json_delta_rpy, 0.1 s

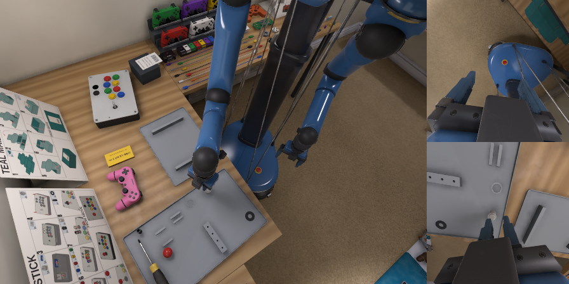R 540 -69 890, 0 -1 -100, -10 -99 1, 24. L 180 216 722, 0 0 -100, 0 -100 0, 94. Base. Camera 797 32 1734, -45 -15 -88, -45 89 8

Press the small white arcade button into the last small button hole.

{"right": {"position": {"x": -4.9, "y": 3.7, "z": -13.2}}}
